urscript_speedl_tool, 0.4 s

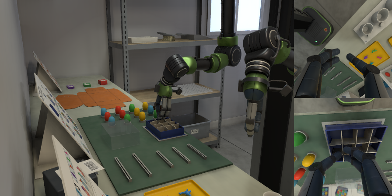R 52 396 1112, -16 98 -13, 44 -4 -90, 4, tips 0 -12 145, 12 9 146, -12 9 147. L 279 285 680, 0 100 0, -45 0 -89, 16, tips 0 17 146, 12 -16 146, -12 -16 146. Base. Camera 1266, 0 27 96, 100 2 0

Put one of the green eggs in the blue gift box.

speedl(in_tool([0.041, -0.135, -0.059, -0.02, 0.25, -0.80]), a=5) # right
rq_move(189) # right
set_thumb([0.000, -0.024, 0.000]) # right
set_index([0.000, 0.027, 0.000]) # right
set_middle([0.000, 0.029, 0.000]) # right
speedl(in_tool([0.000, 0.000, 0.000, 0.00, 0.00, 0.00]), a=5) # left
rq_move(224) # left
set_thumb([0.000, 0.000, 0.000]) # left
set_index([0.000, 0.000, 0.000]) # left
set_middle([0.000, 0.000, 0.000]) # left
set_base([0.000, 0.000, 0.000])
